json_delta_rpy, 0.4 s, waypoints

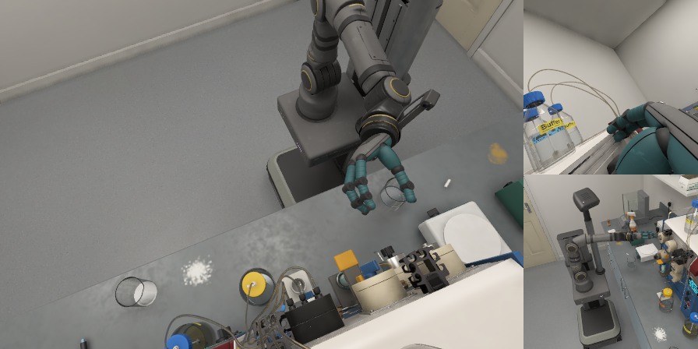R 231 502 1305, 11 99 -3, 94 -10 33, 63, tips 13 2 104, 18 77 105, 3 77 106. Camera 420 582 1719, -8 -41 -91, -93 36 -8

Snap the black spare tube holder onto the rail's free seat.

{"done": true}
